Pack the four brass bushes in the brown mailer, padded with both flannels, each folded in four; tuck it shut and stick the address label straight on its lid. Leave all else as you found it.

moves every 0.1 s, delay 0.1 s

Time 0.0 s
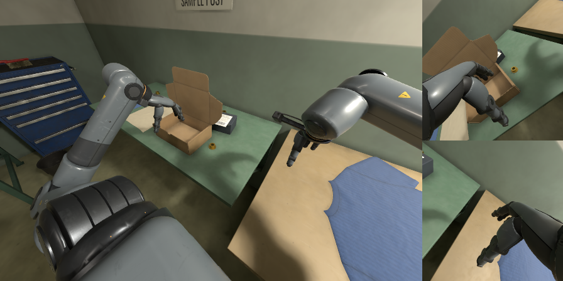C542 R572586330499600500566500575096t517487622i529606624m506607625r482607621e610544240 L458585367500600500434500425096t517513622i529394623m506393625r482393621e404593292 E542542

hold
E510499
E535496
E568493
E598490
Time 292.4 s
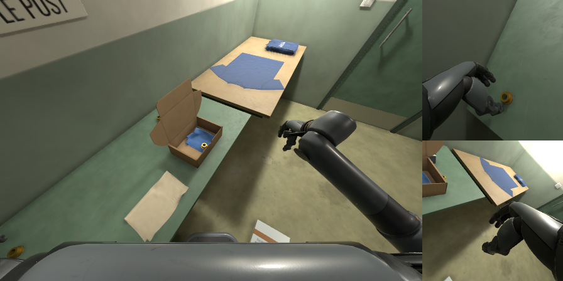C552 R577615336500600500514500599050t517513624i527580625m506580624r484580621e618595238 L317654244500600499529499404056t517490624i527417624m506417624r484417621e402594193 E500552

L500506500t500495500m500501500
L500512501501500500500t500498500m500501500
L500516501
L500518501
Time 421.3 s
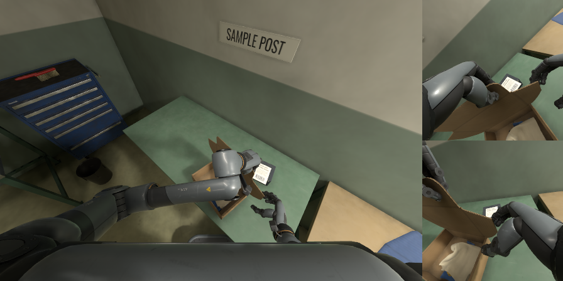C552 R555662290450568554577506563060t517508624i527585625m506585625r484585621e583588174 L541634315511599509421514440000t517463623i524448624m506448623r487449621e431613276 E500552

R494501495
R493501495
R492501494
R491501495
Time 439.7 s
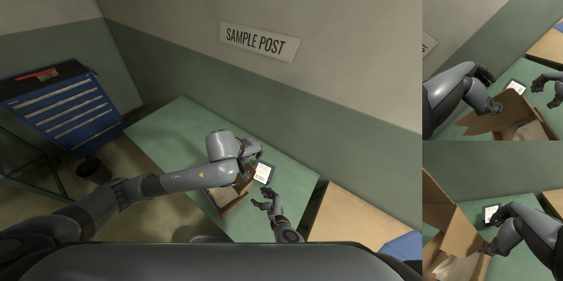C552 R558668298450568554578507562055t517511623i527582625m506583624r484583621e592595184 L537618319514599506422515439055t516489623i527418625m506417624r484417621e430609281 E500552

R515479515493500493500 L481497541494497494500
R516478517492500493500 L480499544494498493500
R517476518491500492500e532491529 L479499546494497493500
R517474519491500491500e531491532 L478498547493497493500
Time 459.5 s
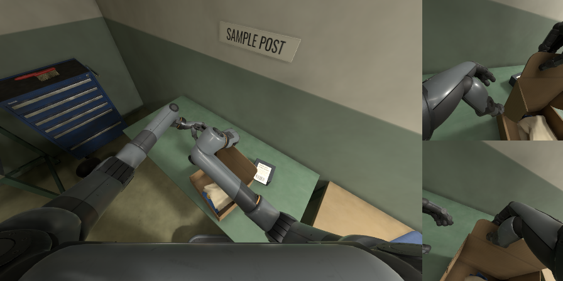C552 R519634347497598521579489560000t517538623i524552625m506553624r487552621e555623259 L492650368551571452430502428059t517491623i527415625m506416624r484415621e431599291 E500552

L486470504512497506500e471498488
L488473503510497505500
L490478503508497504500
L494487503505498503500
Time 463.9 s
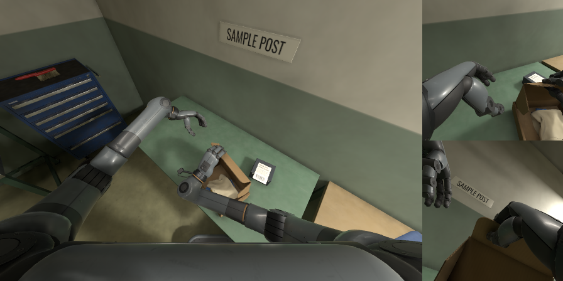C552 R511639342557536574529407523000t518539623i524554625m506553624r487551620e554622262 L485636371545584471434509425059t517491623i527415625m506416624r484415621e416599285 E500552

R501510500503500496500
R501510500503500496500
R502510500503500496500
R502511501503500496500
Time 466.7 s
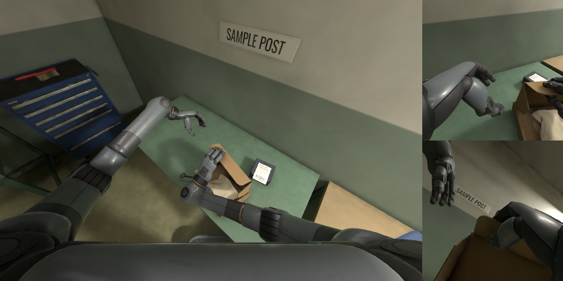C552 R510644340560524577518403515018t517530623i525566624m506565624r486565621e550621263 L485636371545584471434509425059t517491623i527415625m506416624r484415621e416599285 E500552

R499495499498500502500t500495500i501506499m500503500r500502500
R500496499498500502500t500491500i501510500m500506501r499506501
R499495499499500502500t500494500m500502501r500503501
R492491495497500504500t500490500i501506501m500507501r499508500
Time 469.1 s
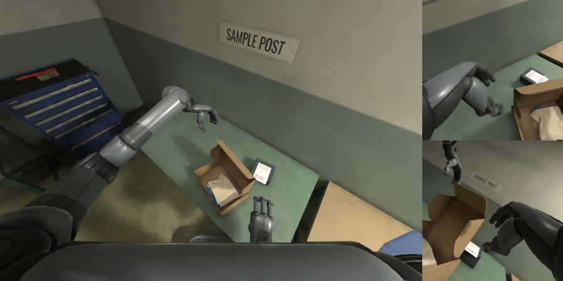C552 R548653283521564574519423561050t517514624i527580625m506580625r484580621e609601214 L501626369525593472427500432059t517491623i527415625m506416624r484415621e421594292 E500552

R530528521499497500500 L541486481505507514500
R528526519499497500500 L540494471506507513500
R526525516499497500500 L536500463506507512500
R524523515 L532505461506507511500
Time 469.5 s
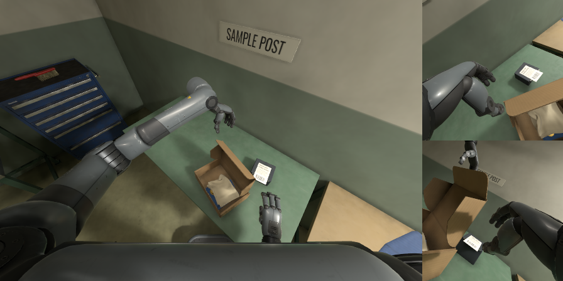C552 R561665291517564575516423562050t517514624i527580625m506580625r484580621e614597219 L518621359503597478421489440060t517491623i527415625m506416624r484415621e429590298 E500552

R523521515499498500500 L529506464505507510500
R522520515499497500500 L525508468504506508500
R521520515 L521510472504505507500
R519519514500498500500 L518513475503504505500
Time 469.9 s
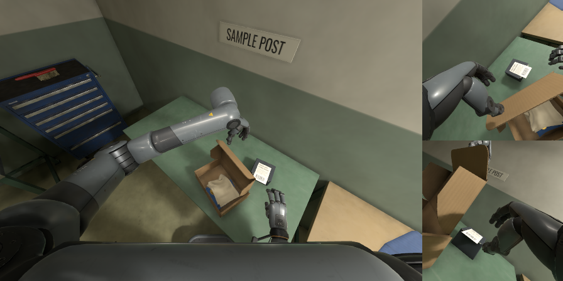C552 R571674298514565575513424563050t517514624i527580625m506580625r484580621e616597224 L530624344487598486418482446060t517491623i527415625m506416624r484415621e436590300 E500552

R517517512500498500500 L514514479501502503500
R511510507 L508509486501501502500
R504503502
R500500500499500499500
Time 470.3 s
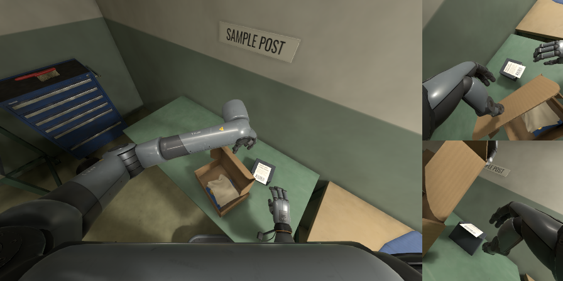C552 R577680303512564575512424563050t517514624i527580625m506580625r484580621e615598228 L535629337482598489417479448060t517491623i527415625m506416624r484415621e440592299 E500552

hold
R499500500500500500500
hold
Lt500501500m500499500r500499500
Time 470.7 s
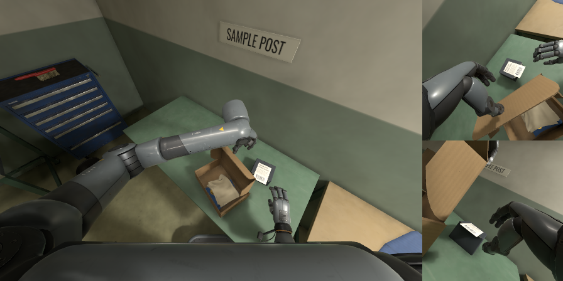C552 R578680303513565575512424564050t517514624i527580625m506580625r484580621e616598228 L535629337482598489417479448060t517491623i527415625m506416624r484415621e440592299 E500552

L499502498
L498504497
L498504496i500499500
L499504497m500499500
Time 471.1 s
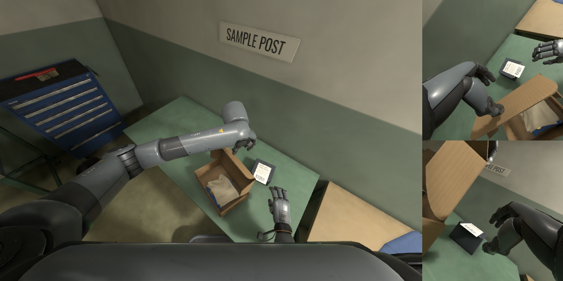C552 R578680303513565575512424564050t517514624i527580625m506580625r484580621e616598228 L535630336482598489417479448060t517492623i527415625m506415624r484415621e440592299 E500552

L499505497499499500500
L498505496
L498504496t500501500i500499500r500499500
L497503497
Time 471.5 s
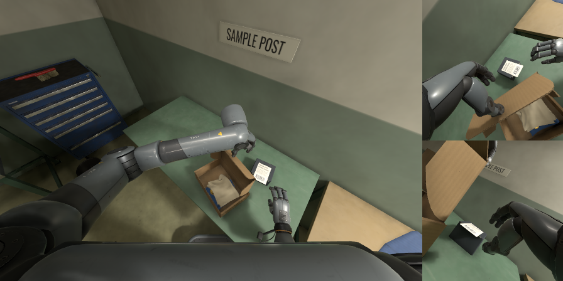C552 R577680303513565575512424564050t517514624i527580625m506580625r484580621e615598228 L534632335482598488418479447061t517492623i527414625m506414624r484414621e439594298 E500552

L496503498
L495503498t500501500m500499500r500499500
L495504497
L496504497t500501500
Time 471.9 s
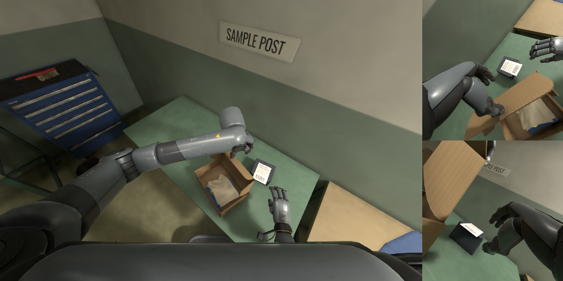C552 R578680303513565575512424564050t517514624i527580625m506580625r484580621e616598228 L533633334482598488418479447063t517493623i527414625m506414624r484413621e437595297 E500552

L496503497t500502500i500499500
L496503497
L496503497
L496504498t500502501i500499500m500499501r500499500
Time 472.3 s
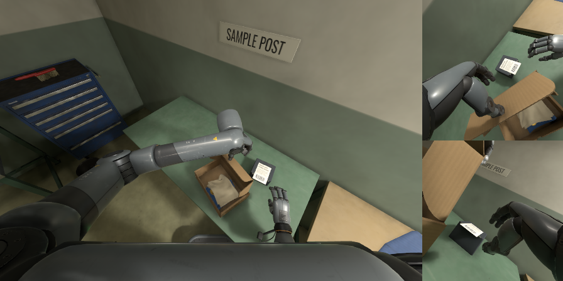C552 R578680303513565575512424564050t517514624i527580625m506580625r484580621e616598228 L531634332482598488418479448065t517494623i527413625m506413624r484413621e435596296 E500552

L496504498
L496503497m500499500
L496503497
L496504498500500499500
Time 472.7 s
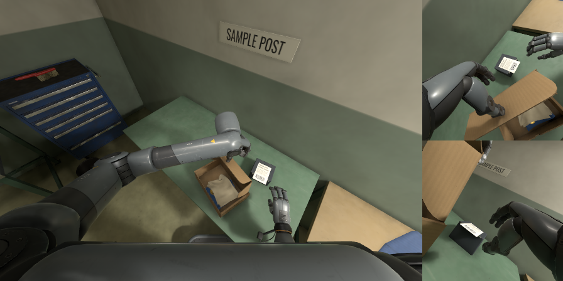C552 R577680303513565575512424564050t517514624i527580625m506580625r484580621e616598228 L529636331482598488418479447067t517496624i527412625m506412625r484412621e434596295 E500552

L496504498t500502499m500499500r500499500
L496504498t500499500i500502500m500501500
L496504498501500499500t500493500i500504500m500502500
L496504498t500499500i500499500m500499500
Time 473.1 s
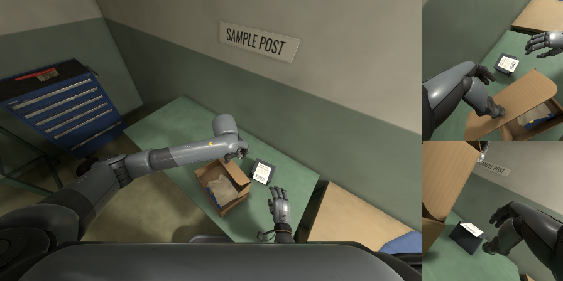C552 R578680303513565575512424564050t517514624i527580625m506580625r484580621e616598228 L528638331483598488418479447067t517496624i527413625m506412624r484412621e432597294 E500552

L496504497
L496505497
L496505498
L496505498i500499500
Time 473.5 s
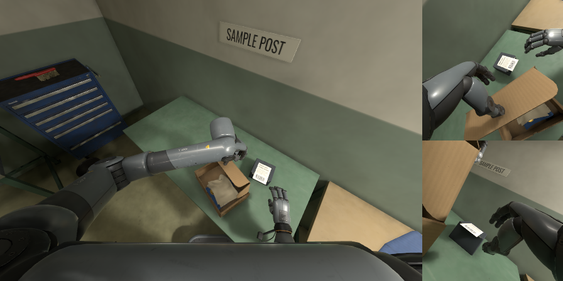C552 R578680303513565575512424564050t517514624i527580625m506580625r484580621e616598228 L526639329484598489417480447067t517495624i527412625m506411624r484412621e430598292 E500552

L496505498t500501499
L497504498501500499500
L497505498
L497506498
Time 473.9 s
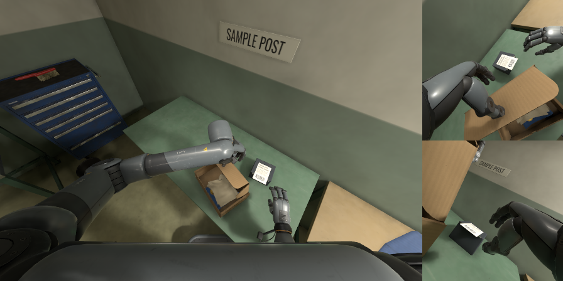C552 R578680303513565575512424564050t517514624i527580625m506580625r484580621e616598228 L525641329484598490417481447069t517497623i527411625m506411624r484412621e428599291 E500552

L497506498
L497505498500500499500t500499501
L497505498
L497505499501500499500t501498501
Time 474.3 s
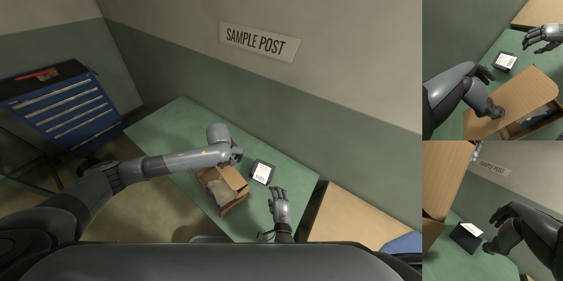C552 R578680303513565575512424564050t517514624i527580625m506580625r484580621e615598228 L523643328485598489417481447070t516497623i527411625m506411624r484412621e427600289 E500552

L498506499
L498506498t500497500
L497506498500500499500i500501500m500501500
L497506498501500498500t500494500i500503500m500502500
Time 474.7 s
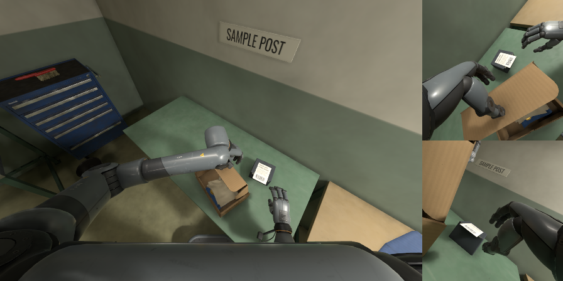C552 R578680303513565575512424564050t517514624i527580625m506580625r484580621e616598228 L522645327485598490417482447069t516496624i527411625m506411624r484412621e425601288 E500552

L498505499t501490500i500506500m500503500r500501500
L497506499501500498500t501491500m500503500
L497506498t501500500i500498500m500499500
L497506498501500498500t500502500i500498500m500500501r500501500
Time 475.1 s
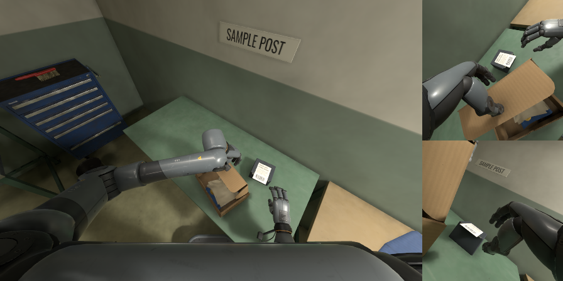C552 R578680303513565575512424564050t517514624i527580625m506580625r484580621e616598228 L521647327487599491417484447059t517490623i527416625m506414624r484412621e424602286 E500552

L498506498t500504500i500497500m500499500
L498507498501500499500
L498507499501500498500t500499501i500501500m500501500r500501500
L497506499502500498500t501497501i500501500m500501500
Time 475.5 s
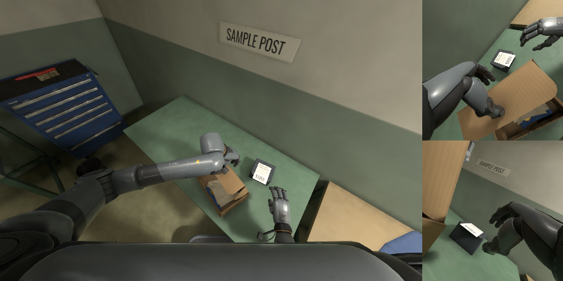C552 R578680303513565575512424564050t517514624i527580625m506580625r484580621e616598228 L520649326489599492416486447067t516496623i527413625m506413625r484413621e422603284 E500552

L496506498502500498500t501495501
L496506498501500497500t501497500i500501500m500501500r500501500
L497506498501500497500t500496500m500501500e492501494
L497505498502500497500e492501494
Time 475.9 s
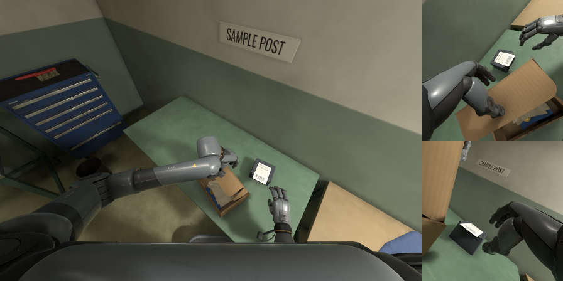C552 R578680303513565575512424564050t517514624i527580625m506580625r484580621e616598228 L519651325492599494416490446065t517496624i527415625m506414625r484414621e419604282 E500552

L497506498502500497500t500497500i500501500m500501500r500502500
L497506498502500497500t501490501i500505500m500503500
L497506498502500497500t501487500i499507500m500504499r501506500
L497506498501500497500t501493500i500503500m500502500
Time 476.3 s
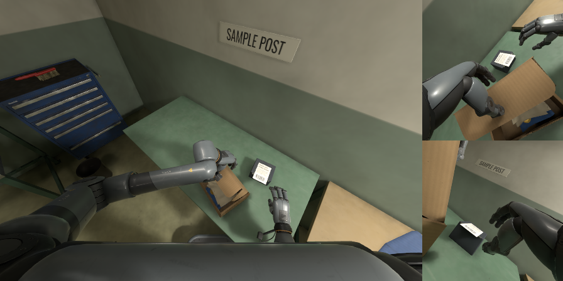C552 R578680303513565575512424564050t517514624i527580625m506580625r484580621e616598228 L518653324495600497416495446060t516493624i527418625m506416625r484416621e416605279 E500552

L497506498501500497500t501497500
L497505498502500496500t501502500i500496500m500499501r500497500
L496505498503500496500i500497500m500499500
L496506498503500496500
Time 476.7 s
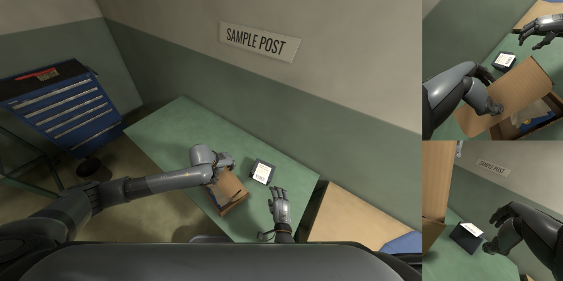C552 R578680303513565575512424564050t517514624i527580625m506580625r484580621e616598228 L516655323500600499416499446057t516491624i527418625m506417625r484418621e414605276 E500552

L496506498502500496500
L496505498502500497500t501499500r500501500
L497505498502500497500t501495500i500502500m500501500r501506500
L497505498502500496500t500492500i500504500m500502500
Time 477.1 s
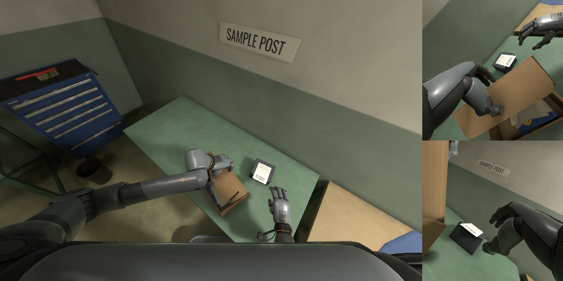C552 R578680303513565575512424564050t517514624i527580625m506580625r484580621e616598228 L514657322504600502416505446059t517492624i527417625m506417625r484417621e411606271 E500552

L497505498502500496500
L497505498503500496500t500499500i500499500m500499500r500496500
L497505498503500496500m500499500
L496506498502500496500
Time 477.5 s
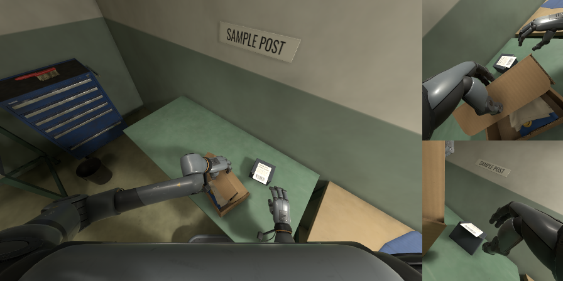C552 R578680303513565575512424564050t517514624i527580625m506580625r484580621e616598228 L513658321510599506416511447054t516489623i527419625m506417625r484420621e408607267 E500552

L496505498502499496500t501500500
L496505498502499496500
L497505498502500496500
L497506498503500496500t502498501
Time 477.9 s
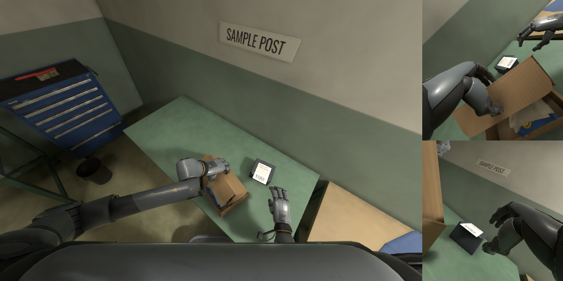C552 R578680303513565575512424564050t517514624i527580625m506580625r484580621e616598228 L511660320515599509417517447057t516491623i527418625m506417625r484417621e406608262 E500552

L497506498503500496500
L497505498502500496500
L497505498502500496500
L497505499502500496500t502496500
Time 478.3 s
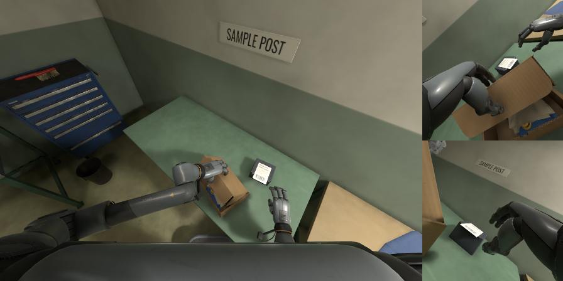C552 R578680303513565575512424564050t517514624i527580625m506580625r484580621e616598228 L510662319520597512418523447057t516491624i527418625m506417625r484417621e404608258 E500552

L497506498502500496500
L498506498503500496500
L498506498503500496500
L498506498502500496500t501497500
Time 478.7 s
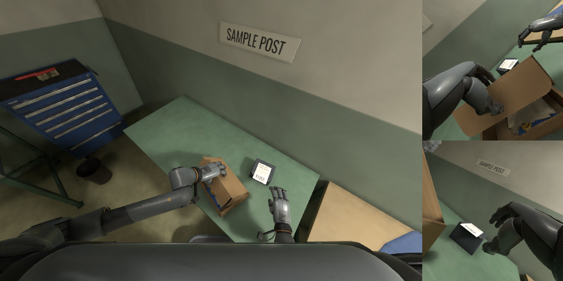C552 R578680303513565575512424564050t517514624i527580625m506580625r484580621e616598228 L508664318525596515419529449056t517490624i527418625m506417625r484417621e403609253 E500552

L498506498502500496500
L498505499503499496500
L498505499502499497500
L499503500501500498500
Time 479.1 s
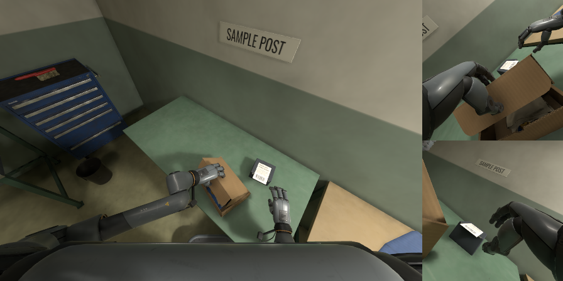C552 R578680303513565575512424564050t517514624i527580625m506580625r484580621e616598228 L507666317529594518421535449054t517488624i527418625m506417625r484417621e402610248 E500552

hold
hold
hold
Li500502500m500502500r500502500
L502502501504499495500t499496500m500501500r501506500
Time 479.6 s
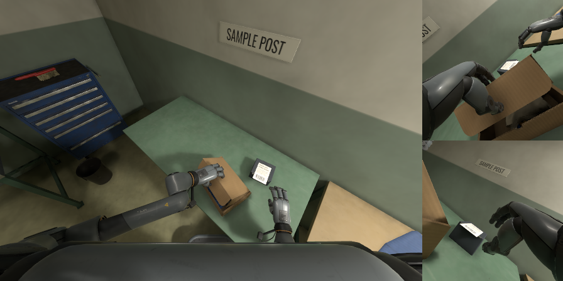C552 R578680303513565575512424564050t517514624i527580625m506580625r484580621e616598228 L507666317531593519422536449054t518488624i527418625m506417625r484417621e402610247 E500552

L502505501508498489500t500493500i500504500m500502500
L500507500508499489500r500505500
L498506499505500493500t500494500i500504500m500502500r500501500
L498506499503500495500
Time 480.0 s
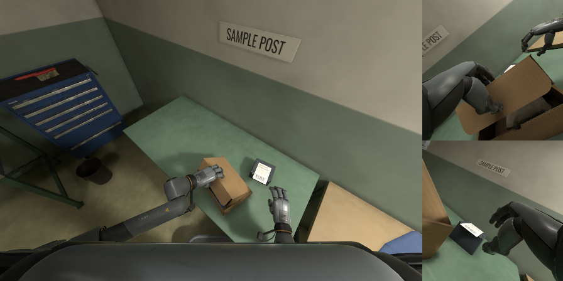C552 R578680303513565575512424564050t517514624i527580625m506580625r484580621e616598228 L507668317540588527427548452050t517486624i527420625m506419625r485422621e405613240 E500552

L498506499502499496500t501494499i500504499m500503499r500501500
L498506499502499496500
L498506499503500497500
L498506499503500497500t501496500i500502500m500501500
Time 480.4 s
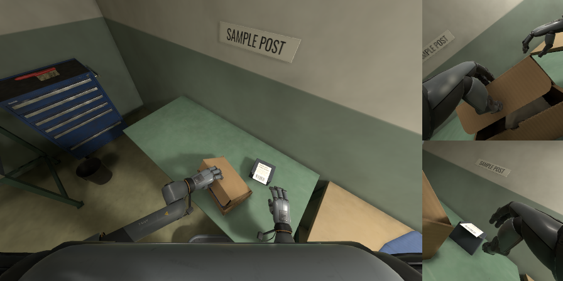C552 R578680303513565575512424564050t517514624i527580625m506580625r484580621e616598228 L506670316545584530430554453048t517485624i526421624m506420624r485422621e406614236 E500552

L497506499502500496500t501497500m500500501
L497506499502500496500t501498500i500501500
L497506499502500497500t501499500
L498506499502500497500t500499500i500501500
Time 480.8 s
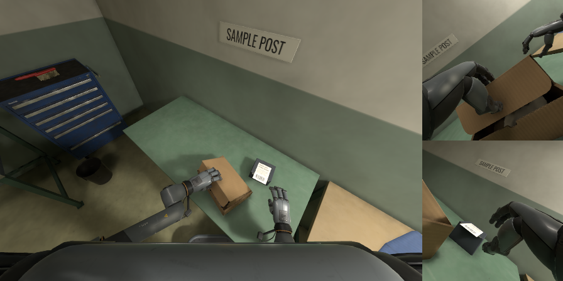C552 R578680303513565575512424564050t517514624i527580625m506580625r484580621e616598228 L505672316549580533433559456049t517485624i527421625m506420625r485422621e407615234 E500552

L499506500502500497500r499500500
L499505500502500497500m500500499
hold
L500502500
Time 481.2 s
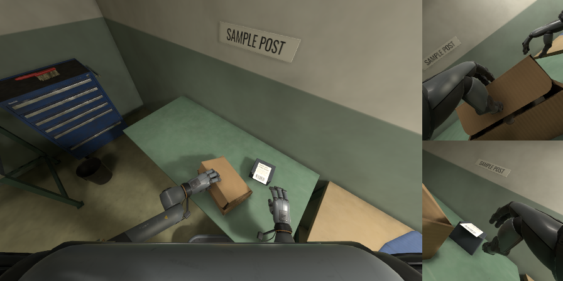C552 R578680303513565575512424564050t517514624i527580625m506580625r484580621e616598228 L504674316553577535435564458050t517486624i527420625m506420625r485422621e408615233 E500552

Lt500497500m500501500
Lt500496500i500502500
Lt500495500
R496501498 Lt500496500
R487503495499500500500
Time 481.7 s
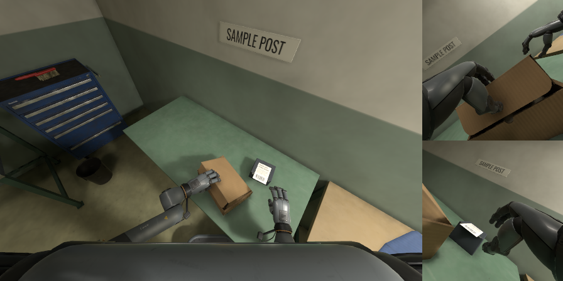C552 R578680303513565575512424564050t517514624i527580625m506580625r484580621e616598228 L504674315553577535436564458049t517486624i527421625m506420624r485422621e408615233 E500552

R478505491498501500500e492509499 Lt500498500i500501500
R472506488498501500500
R467507486498501500500
R463508485498501500500
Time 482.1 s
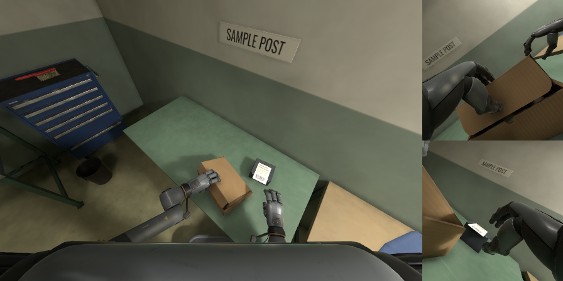C552 R569682299513566574512425565050t517514624i527580625m506580625r484580621e612602227 L504675315553577535436564458049t517486624i527420625m506420624r485422621e408615232 E500552

R462509486498501501500
R465511491498501501500
R470513498498501500500 Lt501498500
R479514507
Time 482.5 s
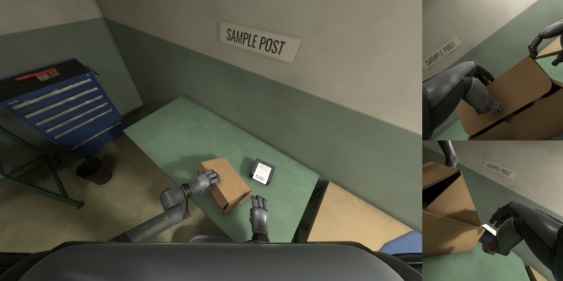C552 R553686293514569571514427567050t517514624i527580625m506580625r484580621e603610224 L504675315553577535436564458049t517486624i527420625m506420624r485422621e408615233 E500552

R487513511
R495508507
Lt500497500
R500500501
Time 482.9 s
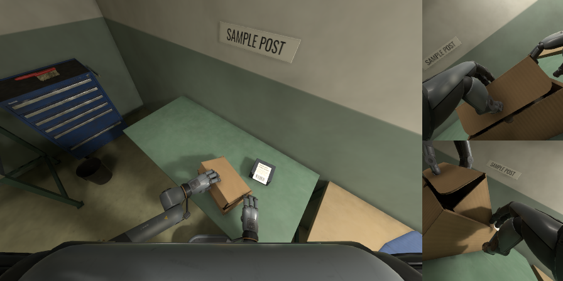C552 R547691296515569571514428568050t517514624i527579625m506580625r484580621e596615225 L504675315553577535436564458049t517486624i527420625m506420624r485422621e408615232 E500552

hold
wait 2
R500501501 L501500501
R500502501i500502500
R500502501
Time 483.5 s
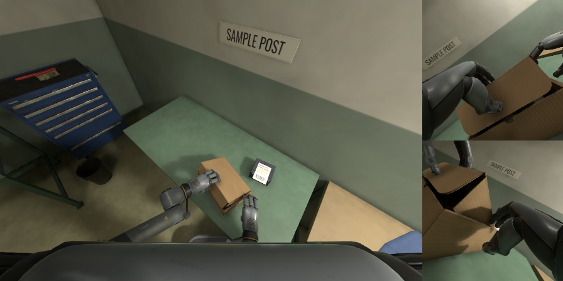C552 R547691296515569571514428568050t517514624i526579625m506580625r484580621e596615226 L504675315553577535436564458049t517486624i527420625m506420624r485422621e408615233 E500552

R500502501
R500503501
R500503501
R500503500i500501501
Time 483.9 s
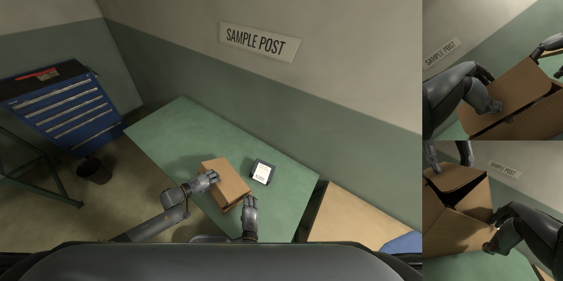C552 R547692296515569571514428568050t517514624i527580624m506580625r484580621e596615226 L504674316553577535436564458049t517486624i527420625m506420624r485422621e408615233 E500552

R500503500
R500503501
R500502501
R500502501
